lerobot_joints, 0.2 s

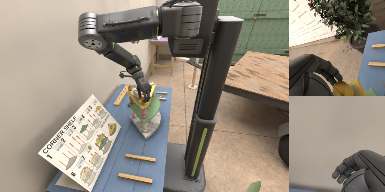R joints 24 111 -50 123 101 -11 38, 421 -380 471, 14 52 -85, 96 -26 0, 30, tips 13 18 104, 17 61 105, 3 60 105, -10 61 102, -24 62 92. L joints 90 15 -134 118 103 -70 -126, 248 124 286, 0 0 -100, 77 -64 0, 32, tips 12 -17 105, 20 -62 105, 5 -61 106, -8 -34 50, -18 -34 45. Torso joints 934. Base. Camera 87 742 729, 20 -81 -55, -98 -21 -4
{"right_j1.pos": 23.5, "right_j2.pos": 111.3, "right_j3.pos": -50.4, "right_j4.pos": 122.7, "right_j5.pos": 101.1, "right_j6.pos": -11.2, "right_j7.pos": 38.3, "right_grip.pos": 38, "right_thumb_x.pos": 12.9, "right_thumb_y.pos": 17.7, "right_thumb_z.pos": 104.4, "right_index_x.pos": 17.1, "right_index_y.pos": 60.9, "right_index_z.pos": 105.3, "right_middle_x.pos": 3.3, "right_middle_y.pos": 60.4, "right_middle_z.pos": 105.1, "right_ring_x.pos": -10.1, "right_ring_y.pos": 60.9, "right_ring_z.pos": 102.3, "right_little_x.pos": -23.6, "right_little_y.pos": 62.3, "right_little_z.pos": 92.0, "left_j1.pos": 89.6, "left_j2.pos": 15.1, "left_j3.pos": -134.2, "left_j4.pos": 118.2, "left_j5.pos": 102.6, "left_j6.pos": -69.8, "left_j7.pos": -126.5, "left_grip.pos": 40, "left_thumb_x.pos": 12.4, "left_thumb_y.pos": -16.9, "left_thumb_z.pos": 104.9, "left_index_x.pos": 19.8, "left_index_y.pos": -61.8, "left_index_z.pos": 105.3, "left_middle_x.pos": 5.0, "left_middle_y.pos": -61.1, "left_middle_z.pos": 105.6, "left_ring_x.pos": -8.0, "left_ring_y.pos": -34.3, "left_ring_z.pos": 49.9, "left_little_x.pos": -18.3, "left_little_y.pos": -33.6, "left_little_z.pos": 45.4, "t1.pos": 933.8, "forward.pos": 0.0, "left.pos": 0.0, "turn_left.pos": 0.0}

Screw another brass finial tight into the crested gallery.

{"right_j1.pos": 23.7, "right_j2.pos": 111.5, "right_j3.pos": -50.4, "right_j4.pos": 122.8, "right_j5.pos": 101.3, "right_j6.pos": -11.3, "right_j7.pos": 38.3, "right_grip.pos": 38, "right_thumb_x.pos": 12.9, "right_thumb_y.pos": 17.7, "right_thumb_z.pos": 104.4, "right_index_x.pos": 17.1, "right_index_y.pos": 61.3, "right_index_z.pos": 105.1, "right_middle_x.pos": 3.3, "right_middle_y.pos": 59.9, "right_middle_z.pos": 105.1, "right_ring_x.pos": -10.0, "right_ring_y.pos": 60.2, "right_ring_z.pos": 102.2, "right_little_x.pos": -23.6, "right_little_y.pos": 62.5, "right_little_z.pos": 92.0, "left_j1.pos": 87.0, "left_j2.pos": 28.2, "left_j3.pos": -130.4, "left_j4.pos": 117.8, "left_j5.pos": 107.7, "left_j6.pos": -61.9, "left_j7.pos": -111.6, "left_grip.pos": 40, "left_thumb_x.pos": 12.5, "left_thumb_y.pos": -16.9, "left_thumb_z.pos": 104.9, "left_index_x.pos": 19.7, "left_index_y.pos": -61.4, "left_index_z.pos": 105.2, "left_middle_x.pos": 5.0, "left_middle_y.pos": -61.6, "left_middle_z.pos": 105.6, "left_ring_x.pos": -8.0, "left_ring_y.pos": -33.5, "left_ring_z.pos": 54.4, "left_little_x.pos": -18.2, "left_little_y.pos": -33.3, "left_little_z.pos": 46.7, "t1.pos": 932.7, "forward.pos": 0.1, "left.pos": 0.1, "turn_left.pos": 0.0}
